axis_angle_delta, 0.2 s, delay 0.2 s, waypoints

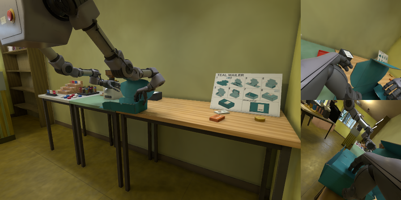R 566 -115 854, 0 25 -97, -2 97 25, 51, tips 15 14 124, 23 80 126, 5 79 125, -14 80 121, -35 81 109. L 648 183 936, -11 -91 -40, -99 12 -1, 70, tips 15 -4 124, 24 -89 125, 5 -90 125, -15 -90 121, -36 -86 110. Base. Camera -335 -777 1110, 83 52 -21, 53 -85 -2

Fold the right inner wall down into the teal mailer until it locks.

right position: -0.4 -0.1 -0.6; rotation: -0.84 0.55 0.05 1.0; gripper: 5.0; thumb: 0.1 0.0 0.0; index: 0.0 0.1 0.0; middle: 0.0 -0.2 0.2; ring: 0.0 0.0 0.0; little: 0.0 0.0 0.0
left position: 0.9 -4.2 -0.1; rotation: 0.99 -0.05 0.12 0.3; gripper: 7.0; thumb: 0.0 0.0 0.0; index: 0.0 0.0 0.0; middle: 0.0 0.0 0.0; ring: 0.0 0.0 0.0; little: -0.1 -0.3 -0.1
base: 0.0 0.0 0.0
